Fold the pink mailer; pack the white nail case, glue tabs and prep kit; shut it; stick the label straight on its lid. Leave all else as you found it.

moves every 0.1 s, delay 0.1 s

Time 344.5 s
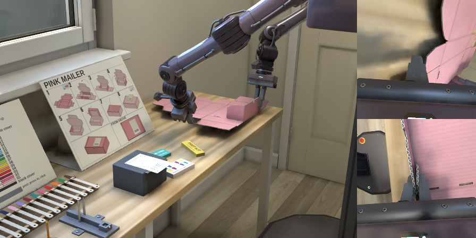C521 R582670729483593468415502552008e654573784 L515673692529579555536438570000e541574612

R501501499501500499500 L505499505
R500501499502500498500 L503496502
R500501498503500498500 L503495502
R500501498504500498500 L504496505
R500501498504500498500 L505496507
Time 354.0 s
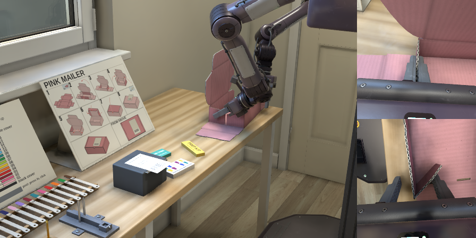C521 R583671733489597478411500545060e649572784 L537670701428559538546500589002e538569640

R514499518
R514499516499501500491
R501497516494505502500
R488494517490509504482
R482493518489511504500
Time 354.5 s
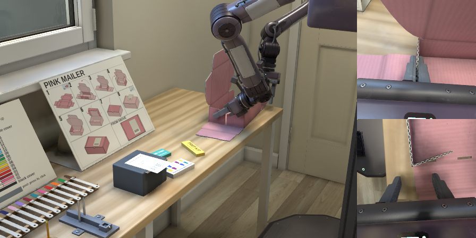C521 R588670744487596475411500546060e657567787 L537670701428559538546500589002e538569640

R481492518489511504474
R480492518489511505500
R481492518489511505486
R481492518489511505500
R481492518489511505491
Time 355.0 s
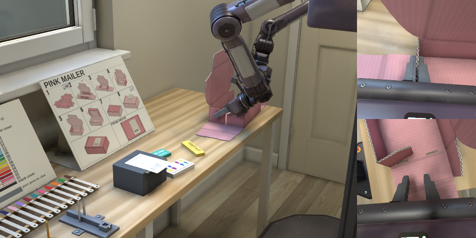C521 R577666754473587459423505563025e660566788 L537670701428559538546500589002e538569640

R481491518489511505500
R481491518489511505493
R480492518489511505500
R477494517490511504492
R470500513492508503500
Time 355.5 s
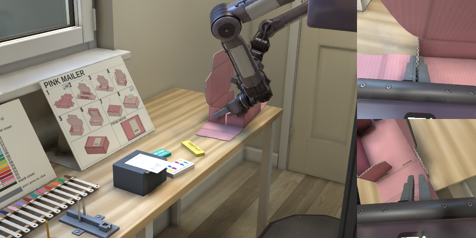C521 R567662765455574449437514576008e660568787 L537670701428559538546500589002e538569640

R465507507495506503500
R469517495
R481522486500501500500
R502514488500501499500
R521504494500503498500e521499505
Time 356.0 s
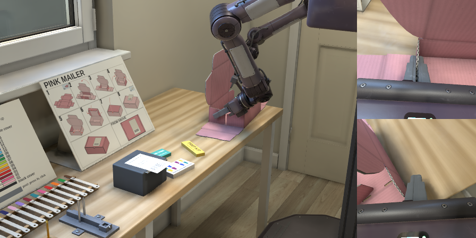C521 R551668766448567447443519580000e645575781 L537670701428559538546500589002e538569640

R529499493499508496500e535497508
R528499486498513493500e537499504
R523499481498515492500
R517499478498515493500
R511500477498514493500
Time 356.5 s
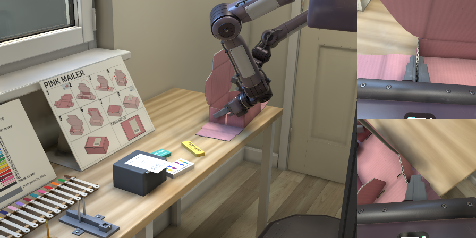C521 R564669760446571455461526588000e663575783 L537670701428559538547500589002e538569640

R507500477498514493500
R502500477498514494500
R498499477497515495500
R494499478497515496500
R490499480498515496500
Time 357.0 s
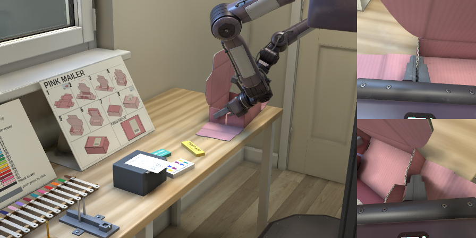C521 R567669748444576468490533594000e670577780 L537670701428559538547500589002e538569640

R486499482498514496500
R483499485498514496500
R481499489498514497500
R481500493498513498500
R484500497498510499500
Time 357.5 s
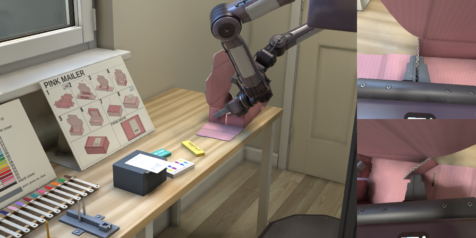C521 R559669740442579480519536591000e667584774 L537670701429559538547500588002e538569640

R487499498498508499500
R491499500499506499500
R497499500499503500500
R509499500496502500500e506496504
R520500501492502499500
